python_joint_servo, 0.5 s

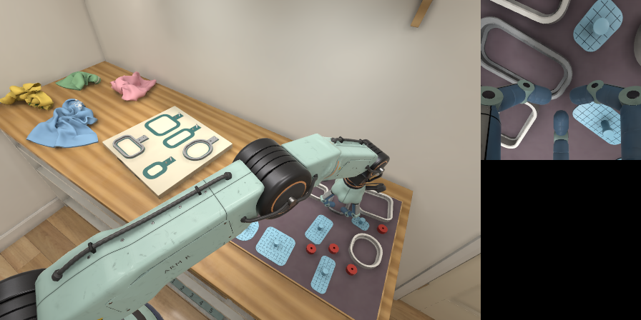R joints 25 69 45 5 57 153, 649 -295 868, 12 0 -99, -99 1 -12, 24, tips 0 -20 133, 17 10 133, -18 10 133. Torso joints 318. Base. Camera 78 -239 1551, 60 34 -72, 53 -85 4
arm.servo_j([0.437, 1.198, 0.777, 0.093, 0.992, 2.670])
arm.gripper.move(0.024)
arm.move_thumb(0.000, -0.020, 0.133)
arm.move_index(0.017, 0.010, 0.133)
arm.move_middle(-0.018, 0.010, 0.133)
torso.move(0.318)
base.move(0.000, 0.000, 0.000)

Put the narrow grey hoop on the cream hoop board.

arm.servo_j([0.438, 1.240, 0.788, 0.097, 0.939, 2.662])
arm.move_middle(-0.018, 0.010, 0.132)
